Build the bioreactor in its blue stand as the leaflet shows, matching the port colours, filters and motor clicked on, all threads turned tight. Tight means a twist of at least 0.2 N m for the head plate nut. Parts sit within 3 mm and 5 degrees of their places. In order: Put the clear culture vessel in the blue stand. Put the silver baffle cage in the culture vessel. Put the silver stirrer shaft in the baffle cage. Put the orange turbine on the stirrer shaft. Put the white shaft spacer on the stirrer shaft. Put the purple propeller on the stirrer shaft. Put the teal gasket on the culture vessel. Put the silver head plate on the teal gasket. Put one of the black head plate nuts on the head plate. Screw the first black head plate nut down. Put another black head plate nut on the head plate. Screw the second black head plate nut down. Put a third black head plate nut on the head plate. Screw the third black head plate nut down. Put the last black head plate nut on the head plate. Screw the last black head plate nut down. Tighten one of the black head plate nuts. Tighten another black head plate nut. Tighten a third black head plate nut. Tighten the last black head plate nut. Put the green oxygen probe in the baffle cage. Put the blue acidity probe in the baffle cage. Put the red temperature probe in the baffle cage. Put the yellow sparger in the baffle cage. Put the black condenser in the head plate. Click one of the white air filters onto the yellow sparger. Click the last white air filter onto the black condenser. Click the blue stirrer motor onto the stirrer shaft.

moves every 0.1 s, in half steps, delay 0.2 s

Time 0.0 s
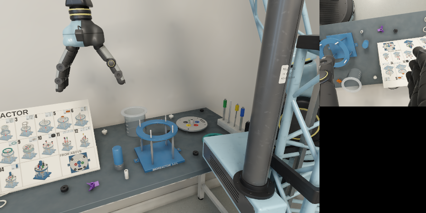C521 R446536403501600499402501482152t500408676i530590678m500590678r470590678e558443396

hold
R503510516
R509524543
R514542574
R517554596
R520560607
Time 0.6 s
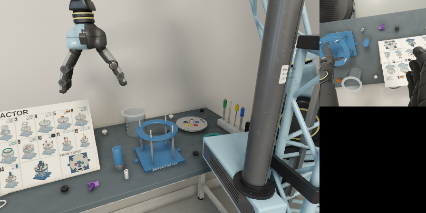C521 R447540408501600499402501482152t500408676i530590678m500590678r470590678e558443397

R523562611
R521560608
R521562608501500503500
R521562610
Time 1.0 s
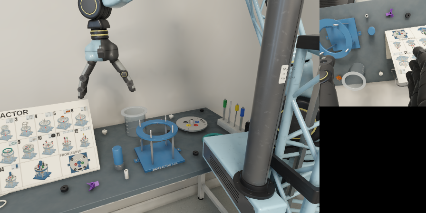C521 R451552429501600499402501482152t500408676i530590678m500590678r470590678e557445404

R521562608
R519560609
R519562609
R521560608
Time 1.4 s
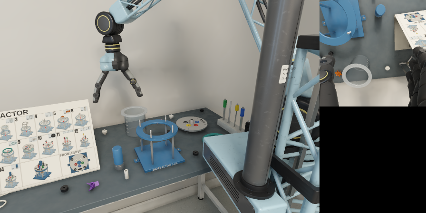C521 R455565452500600499402500482152t500408676i530590678m500590678r470590678e554448413

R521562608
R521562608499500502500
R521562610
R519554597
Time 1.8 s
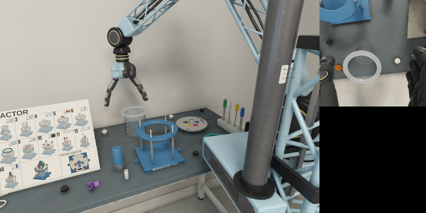C521 R459578474500600498402500482152t500408676i530590678m500590678r470590678e550454425

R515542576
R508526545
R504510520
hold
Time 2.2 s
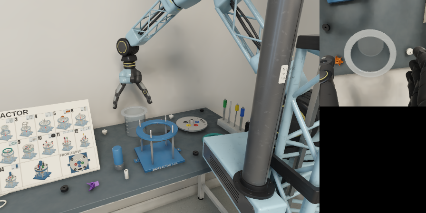C521 R462588492499600498402499482152t500408676i530590678m500590678r470590678e548462438

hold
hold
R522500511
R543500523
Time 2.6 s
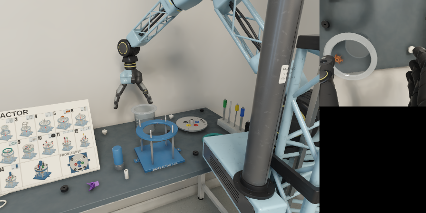C521 R462589494499600498402498482152t500408676i530590678m500590678r470590678e547463439

R563504533502500501500
R563510533
R543530523
R520546511
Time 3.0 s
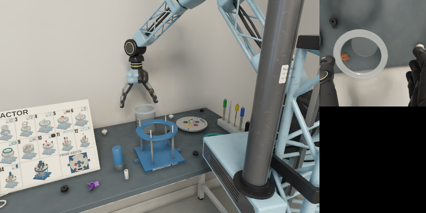C521 R471589498499600499402498482152t500408676i530590678m500590678r470590678e551461439

R504550501
R500536500
R501520498
hold
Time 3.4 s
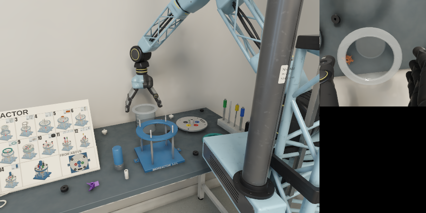C521 R475598500499600499402498482152t500408676i530590678m500590678r470590678e552463443

hold
hold
R505498504
R509498505500502500500
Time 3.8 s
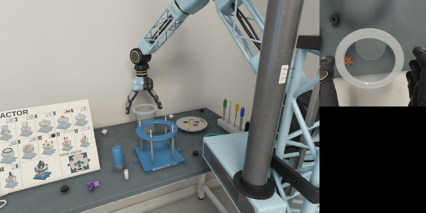C521 R475599500499600499402499482152t500408676i530590678m500590678r470590678e551463443

R507496504
hold
hold
hold
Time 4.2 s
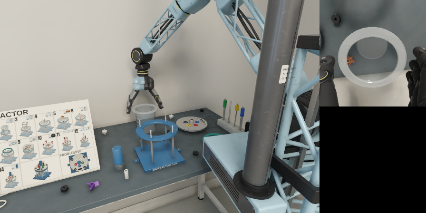C521 R476599501499600499402498483152t500408676i530590678m500590678r470590678e552463443

Rt500501500i500499500m500499500r500499500
Rt500505500i500495500m500495500r500495500
hold
Rt500504500i500496500m500496500r500496500
Rt500503500i500496500m500496500r500496500
Rt500503500i500496500m500496500r500496500
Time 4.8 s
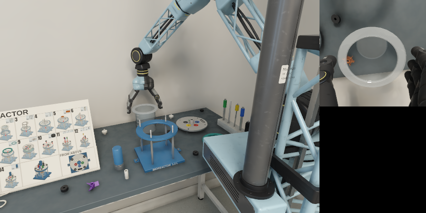C521 R476599501499600499402499483151t500412676i530586679m500586679r470586679e552463443

Rt500503500i500496500m500496500r500496500
Rt500503499i500496499m500496499r500496499
Rt500503499i500496499m500496499r500496499
Rt500500499i500496500m500496500r500496500
Rt500498500i500495500m500501500r500495500
Ri500495500r500495500
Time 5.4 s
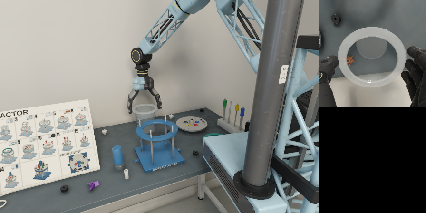C521 R476599501499600499402499483139t500417676i530578678m500579678r470578678e552463443

Ri500495500r500495500
Ri500495500r500495500
Ri500501500r500495500
R502500501i500501500r500499500
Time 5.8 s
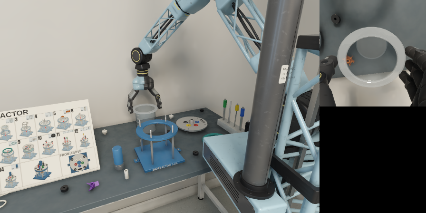C521 R476599501499600499402499483142t500414676i530572678m500580678r470572678e552463443

Rt500510502i500497501m500496501r500498501
Rt500516503i500493501m500493502r500495501
Rt500520503i500490501m500491502r500491501
Ri500490501m500492502r500489501
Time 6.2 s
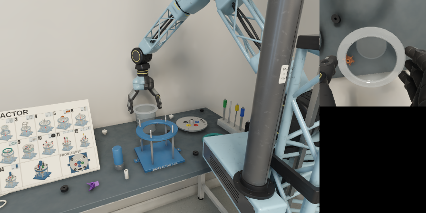C521 R476599501499600499402499483139t500416676i530572678m500579678r470571678e552463443

Ri500489501m500491501r500488501
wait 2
R503468490
R509432480
R514396465
R519380454e541446427
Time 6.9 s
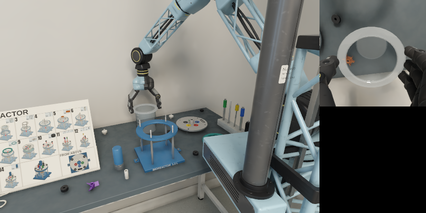C521 R476598501499600499402499483136t500417676i530571678m500577678r470570678e553462443

R519374449
R521374442
R525384430498496499500
R527400416498492499500
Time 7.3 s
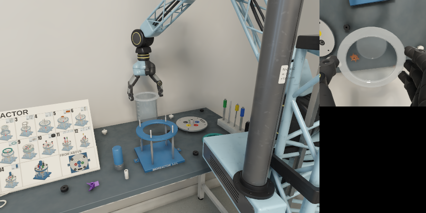C521 R480575492498600500402498482136t500417676i530571678m500577678r470570678e561452429

R528422395499488497500
R530446382499484497500
R531468373498482499500
R532482370498480499500
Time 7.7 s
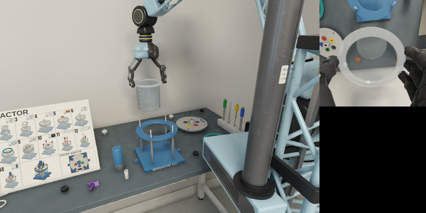C521 R485555476498600500403498478136t500417676i530571678m500577678r470570678e572443411

R532494370498480499500
R528506375498480499500
R522528408498484499500
R513544447
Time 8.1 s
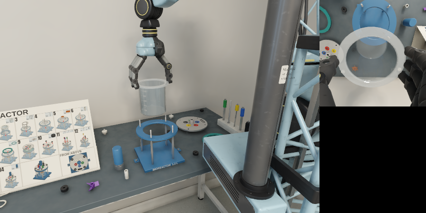C521 R491551450498600500406498465136t500417676i530571678m500577678r470570678e583437393

R504536480496496499500
hold
hold
hold
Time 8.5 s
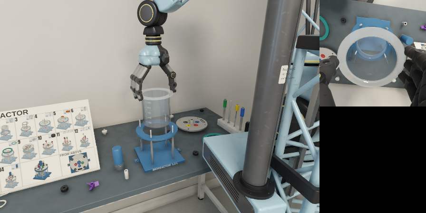C521 R494558437499600499409498458136t500417676i530571678m500577678r470570678e586437387

R500516500
R500534500
R500542500503500499500
R500544500
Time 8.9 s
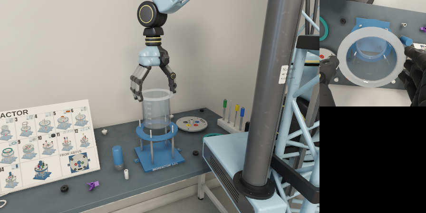C521 R494559436499600498410498457136t500417676i530571678m500577678r470570678e586437388

R501554498
R502570501
R502582501
R500586500
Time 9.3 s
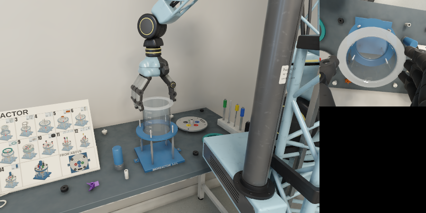C521 R494569436499600499409499458136t500417676i530571678m500577678r470570678e582438393

R500578500
R500566500
R500546500499500502500
R503528499
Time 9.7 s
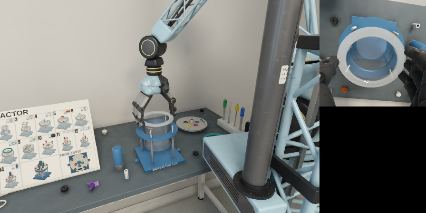C521 R494586436500600499409499458136t500417676i530571678m500577678r470570678e574440402

R502512501
hold
hold
hold
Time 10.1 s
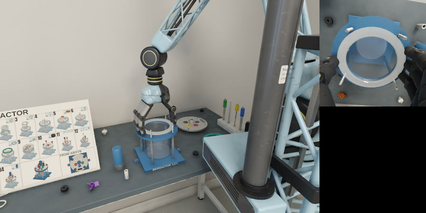C521 R494594436499600499409499458136t500417676i530571678m500577678r470570678e570442406

hold
R500498500t500509502i500495501m500496501r500495501
Rt500501500i500500501m500500501r500500501
Rt500499500i500501500m500501500r500501500
hold
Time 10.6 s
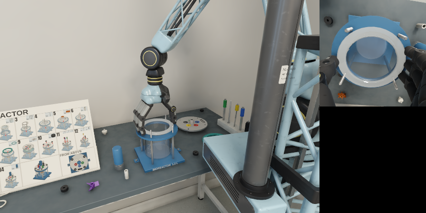C521 R494594436499600499409498458137t500417676i530571678m500577678r470571678e570442406

Rt500499500i500501500m500501500r500501500
Rt500499500i500503500m500502500r500503500
Rt500497500i500509500m500506500r500510500
Rt500495500i500512500m500508500r500512500
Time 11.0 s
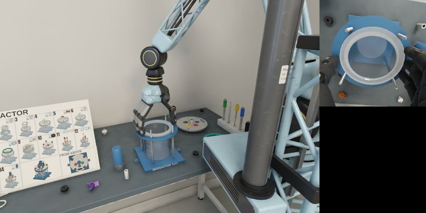C521 R494593436499600499409498458139t500416675i530572678m500578678r470572678e571442406

Rt500493501i500512500m500509500r500513500
Rt500494500i500510500m500507500r500509500
Ri500506500r500506500
Rt500499500
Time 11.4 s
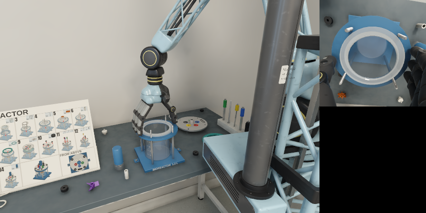C521 R494593436499600499409498458152t500409676i530586678m500588678r470586678e571442406

hold
hold
R501468498t500505500i500496500m500496500r500496500
R498434499t500508500i500493500m500493500r500493500
R486400504500498500500t500511500i500490500m500490500r500490500
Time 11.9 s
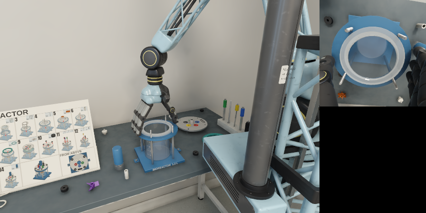C521 R494593436499600499409498458152t500407676i530591678m500591678r470591678e571442406

R468390513500494500500t500511500i500490500m500490500r500490500
R434400527501490498500t500510500i500490500m500490500r500490500
R408420535501488498500t500501501i500499500m500499500r500499500
R387444543499484497500t500514503i500494501m500494501r500493501
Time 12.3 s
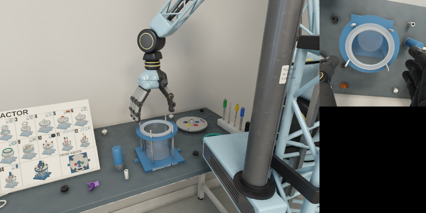C521 R491576437498600499410498456139t500418676i530580679m500580679r470580678e578439398

R378460546499482497500t500496499i500500499m500499499r500499499
R374472545500482500500t500500498i500497499m500497499r500497499
R373478547502482501500t500498498i500502499m500502499r500502499
R373480547502482501500t500515501i500493501m500493501r500492501e409550561
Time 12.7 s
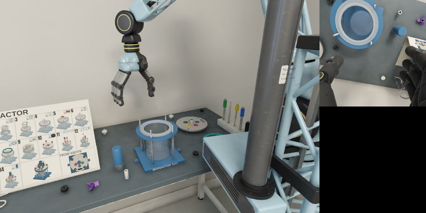C521 R470562445500600499415499447124t500426678i530574679m500574679r470573679e568443408

R373478549502482501500t500501500i500499500m500499500r500499500e406556556
R373480547500482500500t500503500i500498500m500498500r500498500e405564553
R376480546501482503500t500495498i500502499m500503499r500504499
R383482544501484503500t500497499r500503500
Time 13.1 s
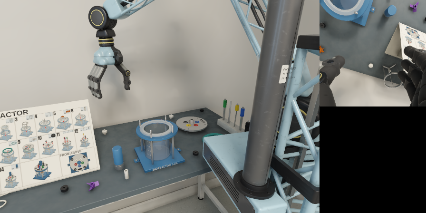C521 R445557455501600499423500436117t500430677i530571679m500571679r470569679e549453421

R390482542502486501500m500501500r500502500
R400486537502486501500i500501500
R412492532502488501500t500499500
R419494528501488503500
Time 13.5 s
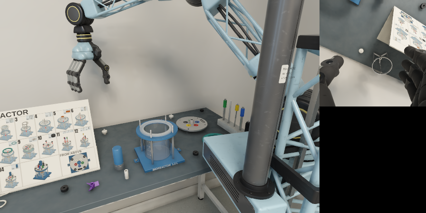C521 R421553463501600499431500428124t500426676i530572678m500573678r470573678e530468430

R428498527502490501500
R443508521502492501500e432574495
R455518517502494501500e443562488
R460518514502494501500
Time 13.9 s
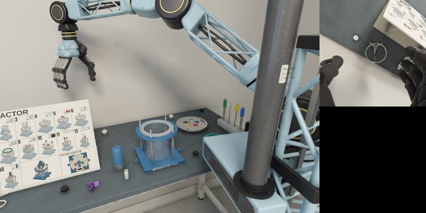C521 R404551470501600499437500422125t500425676i530573678m500573678r470573678e513486433

R460518514502494501500
R460520514500494500500
R465542512500496500500
R469586511502496501500
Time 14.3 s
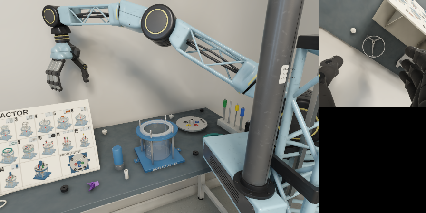C521 R395554473501600499441500420125t500425676i530573678m500573678r470573678e501500432

R480622510502496501500
R492634506
R499622502
R500600500
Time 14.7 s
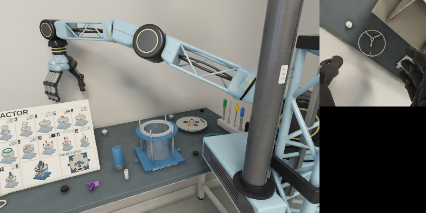C521 R389569475501600500443500418125t500425676i530573678m500573678r470573678e495513433

R502564501
R501530503
hold
hold
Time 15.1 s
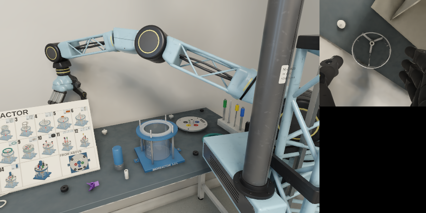C521 R388590475501600500443500418125t500425676i530573678m500573678r470573678e496513435

hold
R504528499
R509552499
R506560500498500499500
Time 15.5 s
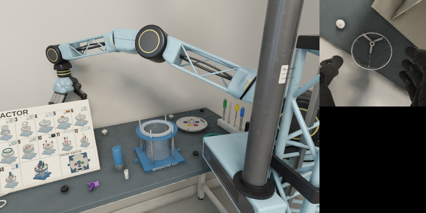C521 R388591475501600500443500418125t500425676i530573678m500573678r470573678e496513436

R503544499
R501524498
R502510501
hold
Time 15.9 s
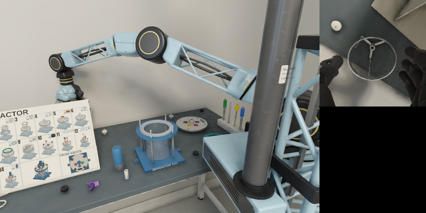C521 R389601475501600499443500418125t500425676i530573678m500573678r470573678e496514437

hold
Rt500502500i500498500m500499500r500498500
Rt500505500i500495500m500495500r500495500
Ri500495500
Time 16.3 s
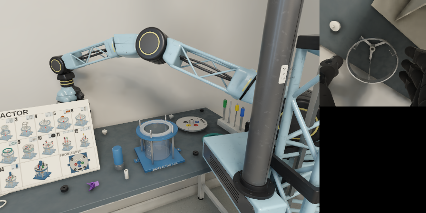C521 R390603475501600499443500418124t500425676i530572678m500573678r470572678e497515437

Rt500504500i500494500m500495500r500495500
Ri500494500m500495500r500495500
Rt500502500i500494500m500495500r500495500
Rt500503500i500494500m500495500r500495500
Rt500504500i500494500m500495500r500495500
Rt500504500i500494500m500495500r500495500
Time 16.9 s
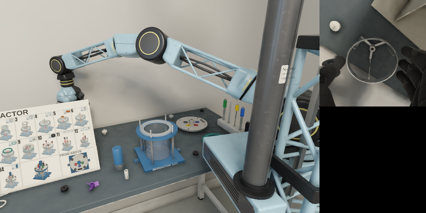C521 R390603475501600499443500418112t500430676i530565678m500565678r470566678e497515437

Rt500504500i500494500m500495500r500495500
Rt500504500i500494500m500500501r500495500
Rt500499500i500494500m500501500r500495500
Rt500499500i500495500r500495500
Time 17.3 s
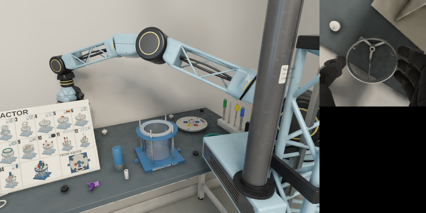C521 R389603475501600499443500418105t500433676i530558678m500561678r470560678e497515437

Ri500495500r500495500
Ri500500501r500495500
Ri500501500m500501500r500495500
Rr500495500
